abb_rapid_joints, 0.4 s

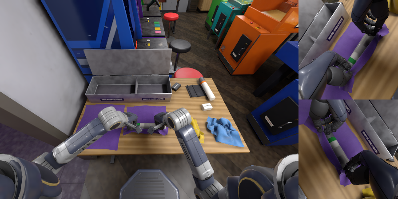R joints 9 4 -35 117 2 -93 2, 366 -60 65, -17 -8 -98, 89 42 -18, 0, tips 14 51 120, 22 58 126, 4 56 124, -12 53 122, -28 55 109. L joints 60 38 -100 119 26 -84 30, 367 97 65, -17 8 -98, -89 41 19, 0, tips 16 -46 122, 21 -58 126, 4 -54 124, -13 -51 121, -27 -53 109. Torso joints 605. Base. Head 0 52. Camera 107 1 659, 61 0 -79, 0 -100 0
T_ROB_R: MoveAbsJ [9.4,3.8,-35.5,116.5,1.8,-93.1,1.5], vmax, fine, tool0;
T_ROB_R: g_MoveTo 0.0;
T_ROB_R: Set_thumb [14.2,50.6,120.3];
T_ROB_R: Set_index [22.0,57.8,125.7];
T_ROB_R: Set_middle [4.3,56.1,123.6];
T_ROB_R: Set_ring [-12.3,53.5,121.8];
T_ROB_R: Set_little [-27.6,55.4,109.4];
T_ROB_L: MoveAbsJ [60.3,37.6,-100.1,118.7,25.7,-83.8,29.7], vmax, fine, tool0;
T_ROB_L: g_MoveTo 0.0;
T_ROB_L: Set_thumb [15.6,-45.9,121.7];
T_ROB_L: Set_index [21.3,-57.8,125.7];
T_ROB_L: Set_middle [3.6,-53.6,124.1];
T_ROB_L: Set_ring [-13.0,-50.7,121.4];
T_ROB_L: Set_little [-27.1,-52.5,109.1];
Set_torso [604.8];
Set_base [0.0,0.0,0.0];
Set_head [0.1,52.0];

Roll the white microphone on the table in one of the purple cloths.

T_ROB_R: MoveAbsJ [8.2,11.8,-35.0,110.8,5.8,-97.3,4.0], vmax, fine, tool0;
T_ROB_R: Set_thumb [17.5,63.3,114.1];
T_ROB_R: Set_index [20.2,43.0,119.6];
T_ROB_R: Set_middle [4.4,52.3,122.4];
T_ROB_R: Set_ring [-12.3,52.5,121.8];
T_ROB_R: Set_little [-27.6,54.3,109.4];
T_ROB_L: MoveAbsJ [52.0,38.8,-90.6,113.0,30.3,-86.9,27.4], vmax, fine, tool0;
T_ROB_L: Set_thumb [17.8,-62.7,113.3];
T_ROB_L: Set_index [20.1,-42.8,119.7];
T_ROB_L: Set_middle [4.1,-49.8,121.5];
T_ROB_L: Set_ring [-13.0,-51.1,121.4];
T_ROB_L: Set_little [-27.2,-52.4,109.1];
Set_base [0.1,0.0,0.0];
